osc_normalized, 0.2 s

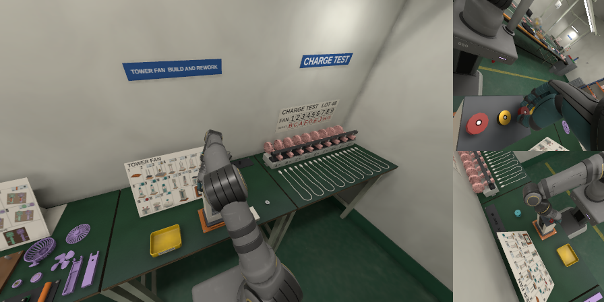R 453 58 254, 1 0 -100, -67 74 0, 13, tips 12 24 104, 19 48 105, 5 51 105. Base. Camera 20 128 775, 75 -29 -60, -36 -93 0

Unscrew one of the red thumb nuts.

[0.011, -0.001, -0.001, 0.003, 0.007, -0.065, 1.00, 0.013, -0.045, 0.013, 0.004, 0.018, 0.008, 0.002, 0.043, 0.018, 0.000, 0.000, 0.000]
